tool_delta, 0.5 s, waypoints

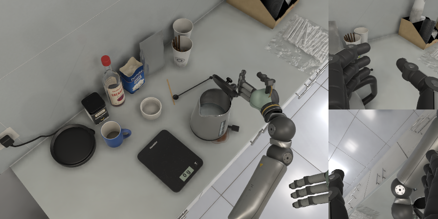R 394 750 158, 0 100 0, -100 0 1, 126, tips 0 -75 145, 23 74 147, 0 74 147, -23 74 147. L 301 874 585, -19 24 95, 98 1 19, 42, tips 0 31 145, 23 -29 147, 0 -29 147, -23 -29 147. Camera 1160, 0 89 47, 100 0 0

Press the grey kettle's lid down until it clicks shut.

R500501500500500500500 L484434475512489496499t500500500i500500500m500500500r500500500
